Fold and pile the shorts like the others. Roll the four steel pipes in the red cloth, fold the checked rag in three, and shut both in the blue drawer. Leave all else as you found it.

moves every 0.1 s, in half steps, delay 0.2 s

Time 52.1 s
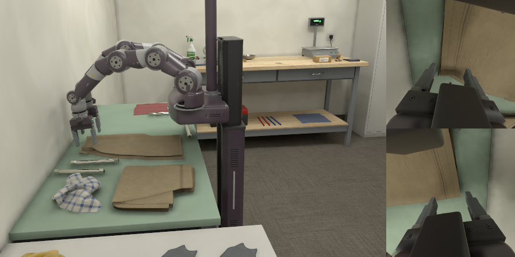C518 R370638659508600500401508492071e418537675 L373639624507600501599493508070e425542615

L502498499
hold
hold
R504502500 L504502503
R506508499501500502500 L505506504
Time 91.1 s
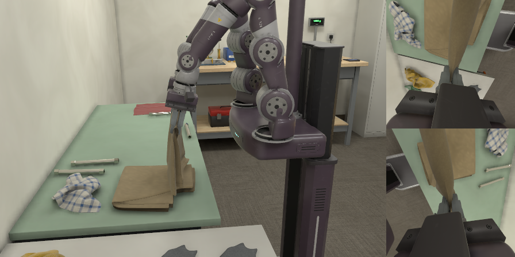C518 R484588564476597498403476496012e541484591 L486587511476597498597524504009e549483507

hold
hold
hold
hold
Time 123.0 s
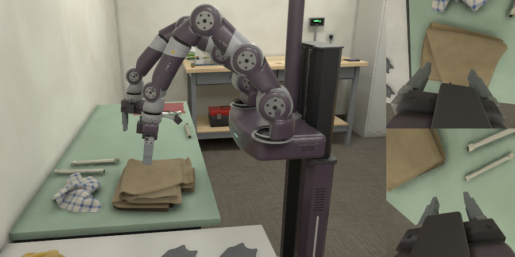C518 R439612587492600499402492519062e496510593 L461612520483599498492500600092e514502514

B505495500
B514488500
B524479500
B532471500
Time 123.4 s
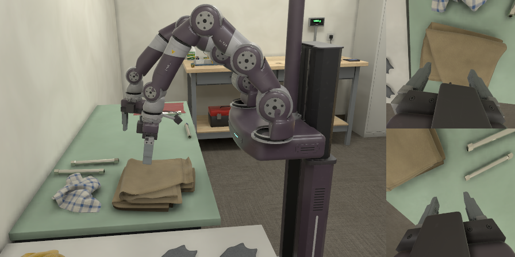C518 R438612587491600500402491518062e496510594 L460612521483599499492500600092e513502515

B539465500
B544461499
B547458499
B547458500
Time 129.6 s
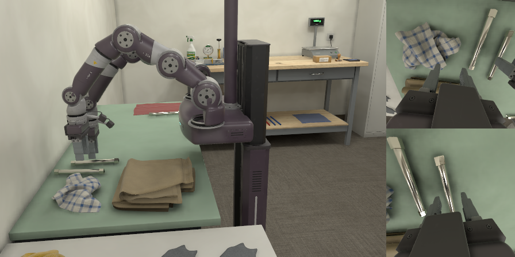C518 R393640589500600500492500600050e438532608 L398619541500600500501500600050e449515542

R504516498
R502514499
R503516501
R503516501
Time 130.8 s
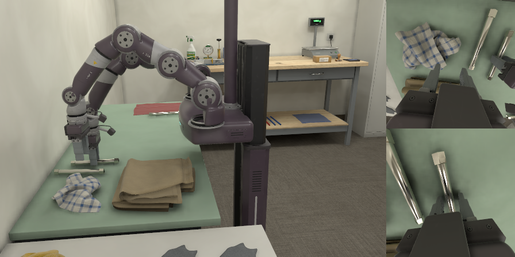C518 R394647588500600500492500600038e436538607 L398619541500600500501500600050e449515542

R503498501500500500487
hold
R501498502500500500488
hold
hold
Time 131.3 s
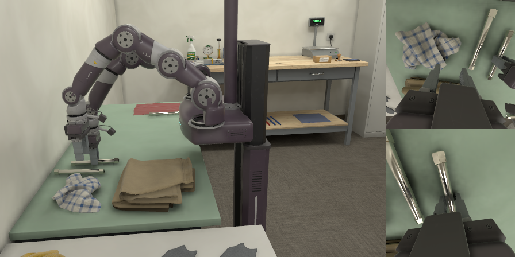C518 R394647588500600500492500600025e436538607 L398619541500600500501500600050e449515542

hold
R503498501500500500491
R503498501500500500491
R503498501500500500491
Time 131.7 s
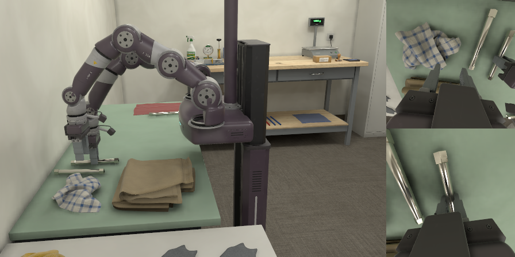C518 R394647588500600500492500600018e436538607 L398619541500600500501500600050e449515542

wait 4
R502494499
R503490501
R503482501 L500498500
R502476504
R502470504 L498498501
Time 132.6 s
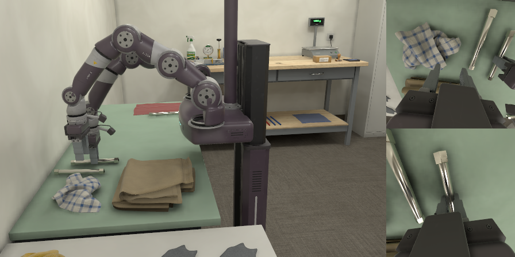C518 R394646588500600500492500600018e437537607 L398619541500600500501500600050e449515542

R504470503
R504468503 L498500501
R504468503 L498502501
R505470504 L498500501
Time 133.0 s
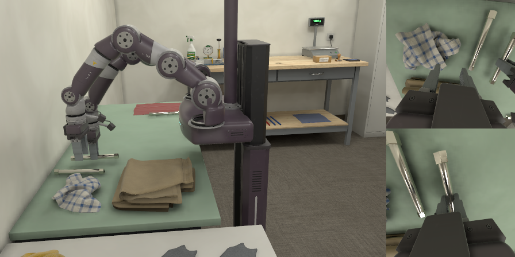C518 R394641588500600500492500600018e438533608 L397619540500600500501500600050e449515542

R505476504 L496500502
R505480506 L496500502
R506484508500498500500 L496500502
R506484512500492500500 L495502503
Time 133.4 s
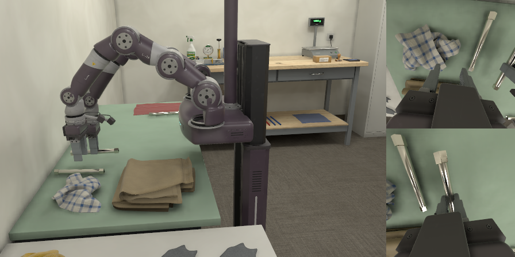C518 R395635589500600500492500600018e440528609 L396619541500600500501500600050e448516542

R507484519500488500500 L494502505
R511486526500484500500 L493504513
R512486532500480500500 L491506518
R513486534500474500500 L488510524
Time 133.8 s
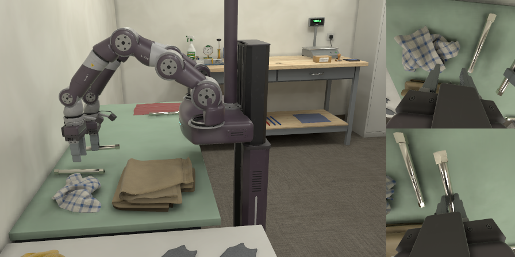C518 R396632591500600500487500599018e441525610 L395620541500600500501500600050e447518542

R512486536500472500500 L485512528
R514488540502470499500 L484514531
R516488544503466501500 L485514535
R516488544501466502500 L484516538
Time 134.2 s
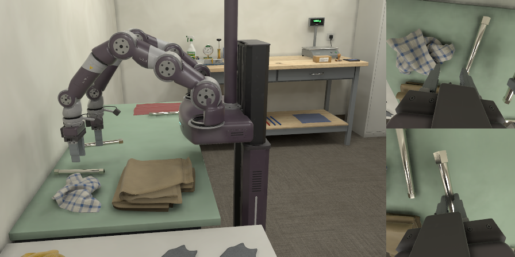C518 R398630598500600499469501595018e442520615 L392622546500600500501500600050e445521545

R516488544500466500500 L484516538
R516490544502466499500 L485516535
R516490544502464499500 L485518535
R516490544502466499500 L485520532
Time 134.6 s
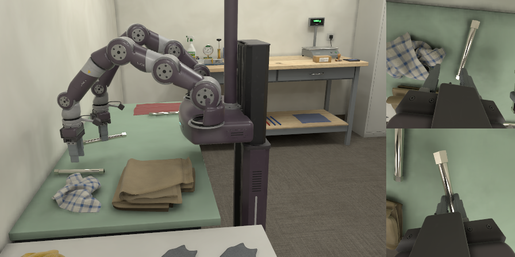C518 R402628607500600499446500584018e444516620 L388626554500600500501500600050e442526549

R516490544500466500500 L487520532503502501500
R514490540500468500500 L489518526
R513492538502470499500 L493518522
R512492532503474501500 L496518513
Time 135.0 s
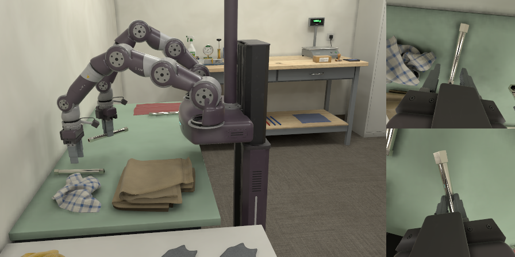C518 R405626617500600500426500567018e446513625 L384630561500600500502500600050e440532553

R512494528501476502500 L497518508
R510494524500480500500 L500518504
R508496520502486499500 L503520501
R505496513502490499500 L502522499
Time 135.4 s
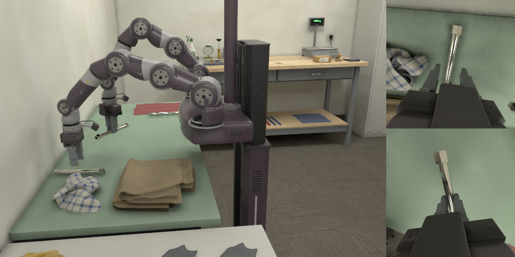C518 R407625624500600500414500550018e447510629 L383635564500600501502499600050e438537555

R504496507 L502524499
L503524501
L503524501
L503522501
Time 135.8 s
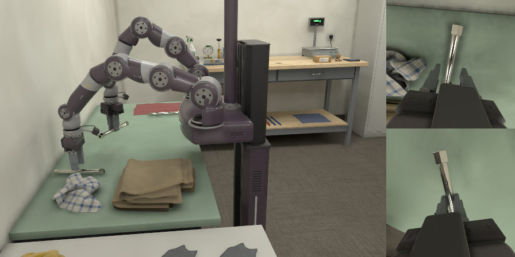C518 R408624627501600500410500543018e447510631 L383640565500600501502499600050e437541556

L503516501
L504512500
L502508499
L502502499
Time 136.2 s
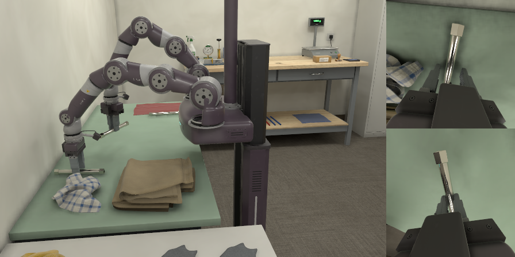C518 R408624627501600500410500543018e448510631 L383645565500600501502499600050e436544556

hold
hold
hold
hold
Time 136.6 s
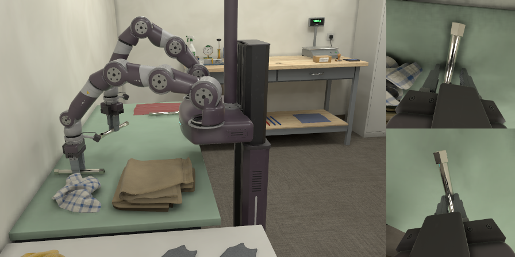C518 R408624627501600500410500544018e448510631 L383646565500600501502499600050e436545556

hold
R504498498
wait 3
L502498499500500500488
hold
hold
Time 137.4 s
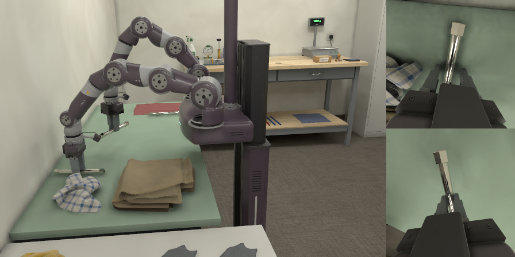C518 R409624627501600500410500544018e448510631 L383646565500600501502499600050e436545556

hold
L503498501500500500488
hold
L502498499
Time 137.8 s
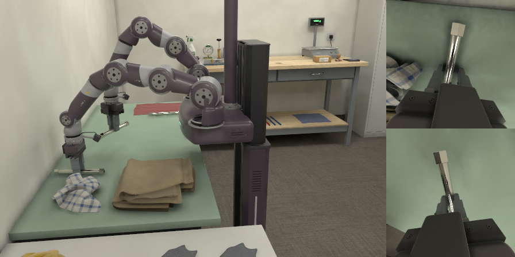C518 R409625627501600500410500544018e448510631 L383646565500600501502499600026e436545556

hold
L502498499500500500487
hold
hold
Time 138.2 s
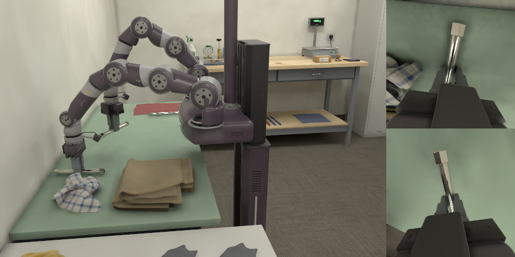C518 R409624627501600500410500544018e448510631 L383646565500600501502499600018e436545556

hold
L502498499500500500491
L502498499500500500491
L502498499500500500491
hold
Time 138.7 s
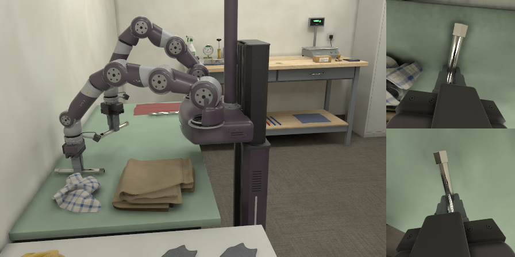C518 R409624627501600500410500544018e448510631 L383646565500600501502499600018e436545556

L503494501
L504490500
L506486499
L508480498
L508474498
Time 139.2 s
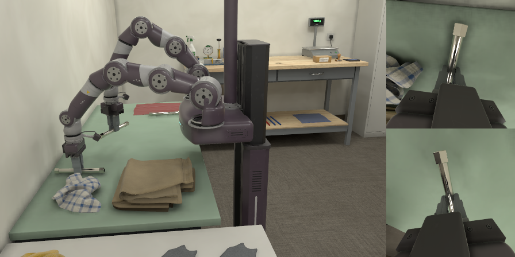C518 R408625627501600500410500544018e448510631 L383645565500600501502499600018e436545556

L508466498
L511466499
L512466498
L512470498
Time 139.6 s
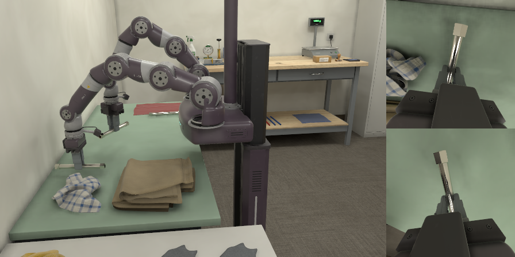C518 R408625627501600500410500544018e448510631 L384639565500600501502499600018e437540556

L512474496
R502498499498498501500 L513480495
L515484494500502500500
R504496498501498502500 L517486493500506500500
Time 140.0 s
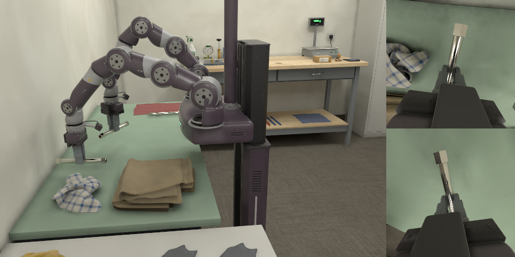C518 R408625627501600500410500543018e448510631 L386634564500600501502499600018e439534555

R505496497501496502500 L518488491500510500500
R506498495500492500500 L520488487500514500500
R508498494500490500500 L520488483500516500500
R510498493500490500500 L524488481500522500500
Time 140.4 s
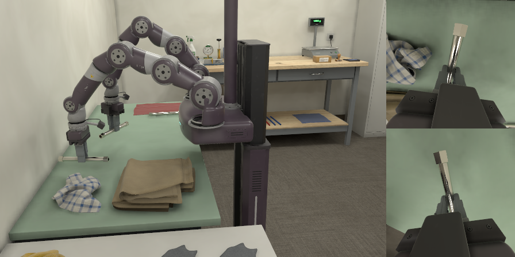C518 R409624627500600500409500541018e448509631 L390632562500600501507499600018e441529555

R510498493500488500500 L527488479500526500500
R509498491500486500500 L526488477500530500500
R511496490500484500500 L528490476500532500500
R511498490500484500500 L529492474500534500500
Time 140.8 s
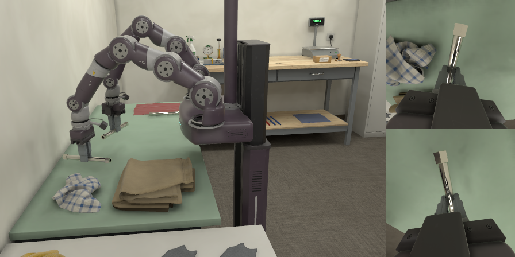C518 R410625625500600500405500533018e448509630 L395629558500600501525499597018e444525552

R511498490500486500500 L529490474500536500500
R511498490500486500500 L527490474499536498500
R511496490500484500500 L525492475499536498500
R509498491500484500500 L525492475500536500500
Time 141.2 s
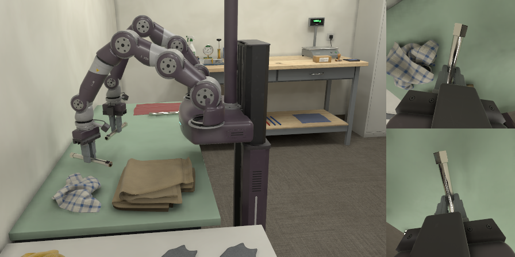C518 R412624623500600500402500522018e449508629 L400628553500600501549500587018e446520549

R509498491500486500500 L527492474500536500500
R511498490500486500500 L527492474500536500500
R511496492500488500500 L525492475500536500500
R510498493500488500500 L525494475500536500500
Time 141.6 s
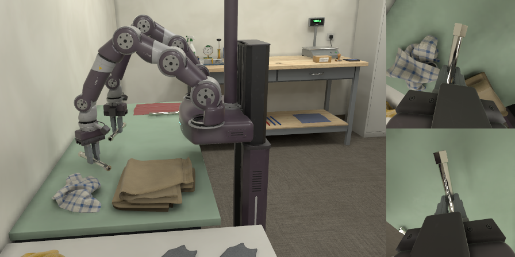C518 R414624621500600500401500510018e450508628 L405627547500600500571500571018e449516546

R510498493500488500500 L525494475500536500500
R510498493500488500500 L524492476500536500500
R508498494500488500500 L524492476500536500500
R506498495500490500500 L526494477500534500500
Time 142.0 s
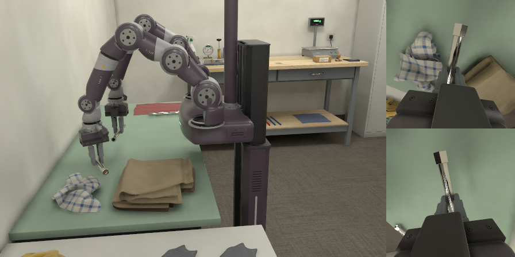C518 R415624619500600500400500501018e451507626 L410626541500600501587500549018e451513543

R506498495500492500500 L522494477500530500500
R505498497500494500500 L521494480500528500500
R504498498500496500500 L518494482500526500500
L517496484500522500500
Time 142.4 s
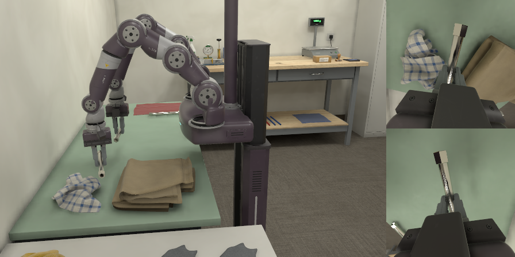C518 R417624618501600500400501494018e451507626 L415625536500600501597500526018e454511539

L514496488500516500500
L511496492500512500500
L506498495499508498500
L504498498
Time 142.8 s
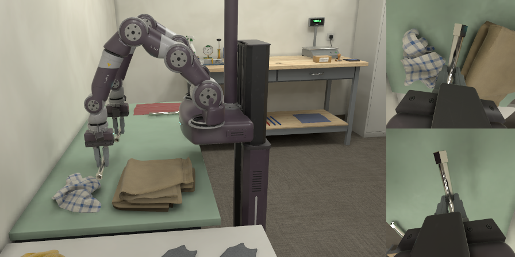C518 R417624618501600500400501493018e451507625 L418624533500600501599500511018e455509537

hold
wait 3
L503498501
hold
hold
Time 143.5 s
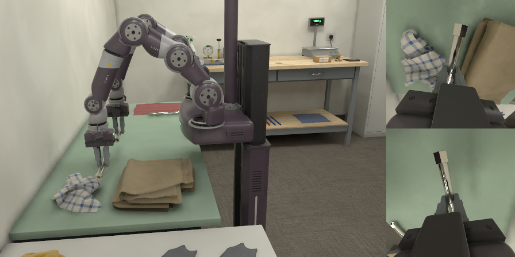C518 R417624618501600500400501493018e451507625 L418625533501600500600499509018e456509537

hold
B499497500
B499493500
R504498503498498501500 L504496503 B498487500
L503496505 B496482499
L503496505498502501500 B495476499
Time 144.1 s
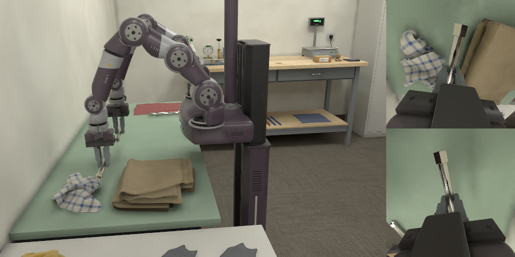C518 R417624618501600501400501493018e451507627 L419625534501600501600499509018e456509538

B494471499
B494466500
B493463500
B492458499
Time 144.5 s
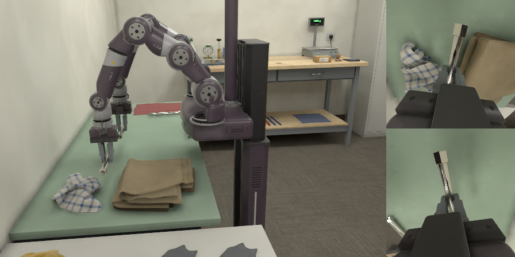C518 R418624629500600500400500492018e453507637 L420624544500600500600500508018e457509549

L501498502 B491453499
B490449499
B489446499
B488442499
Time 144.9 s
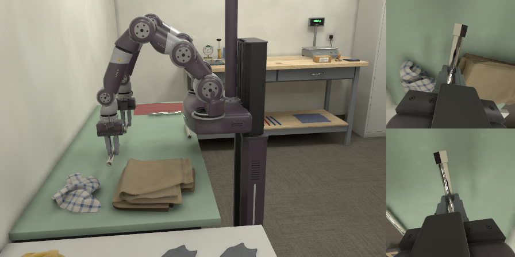C518 R420624647500600500400500492018e455507655 L421625562500600500600500507018e459509567

B488439499
B488436498
B487433498
R501498502 B486430499
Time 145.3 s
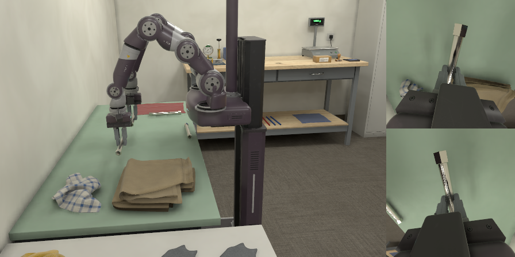C518 R423624673500600500400500493018e458507681 L424625588500600500600500507018e462509592

B486430499
B486428498
B486428498
B486427499
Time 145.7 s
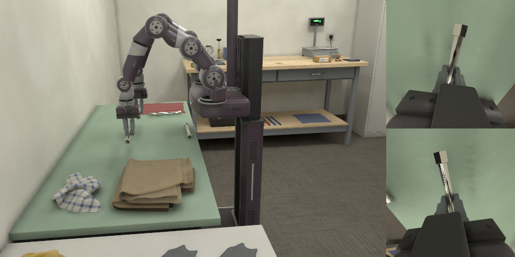C518 R427624703500600500400500493018e462507711 L428624618500600500600500507018e465509622

B485425499
B486427498
B486427498
B486429499
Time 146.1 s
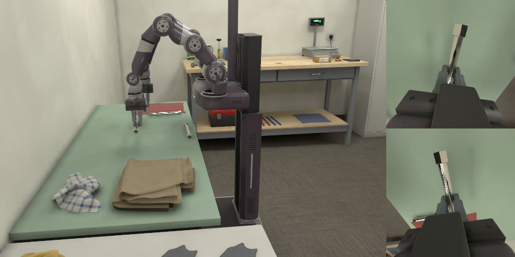C518 R431625736501600500400500494018e466507743 L431625651500600500600500506018e469509655

B486429499
B486431499
B487434499
B487435498
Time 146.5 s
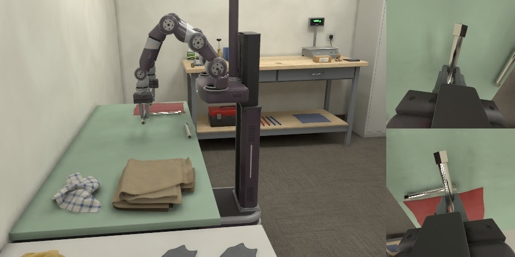C518 R435624768500600500400500494018e470507775 L435624683500600500600500506018e473509687

B488439498
B489441499
B490445499
B490449499
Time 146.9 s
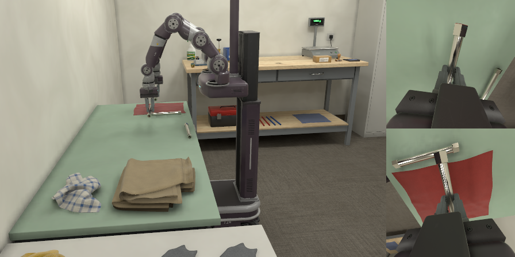C518 R439624797500600500400500494018e474507804 L439624712500600500600500505018e476509715

B490453499
B491457499
B493462499
B494466500
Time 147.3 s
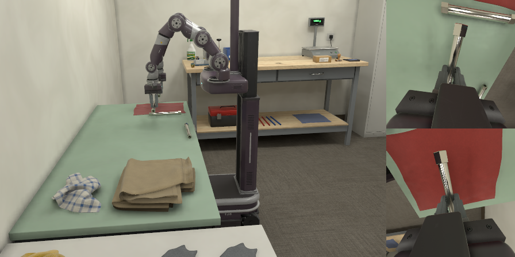C518 R442625820501600500400500495018e477507827 L442624735500600500600500505018e479509738

B494472500
B495477499
B497482499
B498487500
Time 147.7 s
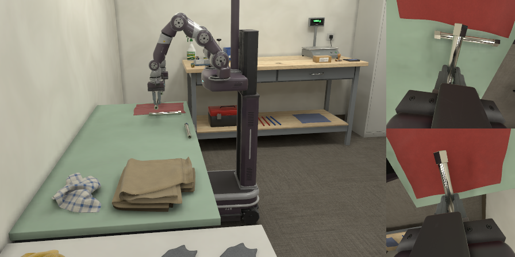C518 R444625835501600499400501495018e479507842 L444624750500600500600500505018e481509753

B498492500
hold
hold
hold
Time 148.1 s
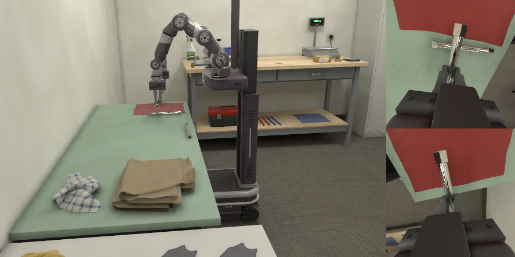C518 R445625841501600499400500495018e480507848 L444624756500600500600500505018e482509759

hold
hold
R503500496
R502502490
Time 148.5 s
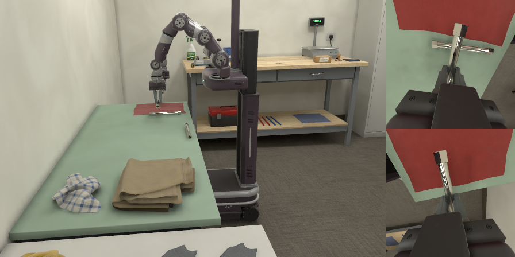C518 R446624841500600500400500495018e480507848 L445625756500600500600500505018e482509759

R501504481
R501506472
R499510464
R501514459
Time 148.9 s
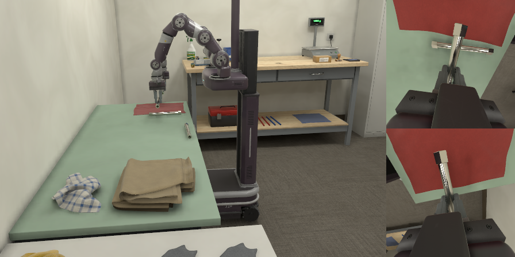C518 R446625839500600500400500495018e480508846 L445624756500600500600500505018e482509759

R501514454498498501500
R499516451
R500516448
R499516446
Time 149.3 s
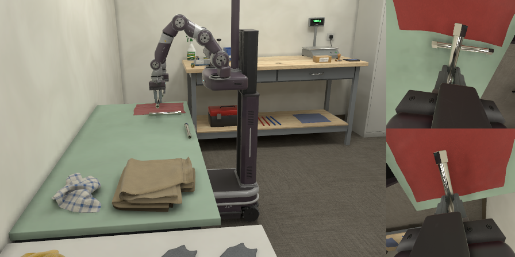C518 R445628830500600500400500494018e479511841 L445624756500600500600500505018e482509759

R499516446500498500500
R501516450
R501514454
R500512457
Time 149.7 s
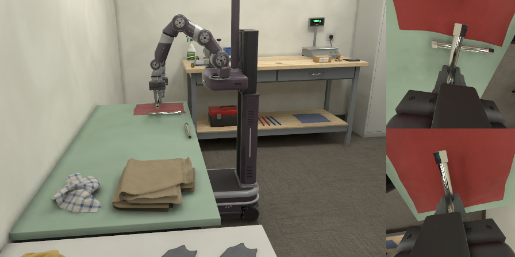C518 R444632819500600500400500494018e477516833 L445624756500600500600500505018e482509759

R501512463
R502510470498498501500
R501504479
R501502488
